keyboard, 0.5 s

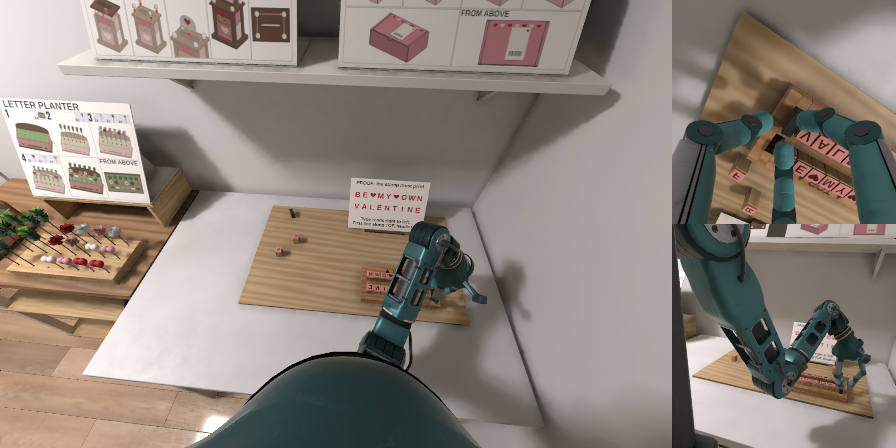R 284 651 312, 8 100 -1, -99 8 8, 25, tips 0 -21 153, 19 11 153, -17 10 153. Base. Camera 724, 0 76 64, 100 0 0

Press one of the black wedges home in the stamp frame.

> a3 f2 j4 x20 thumb 0 9 0 index -7 -4 0 middle 7 -4 0
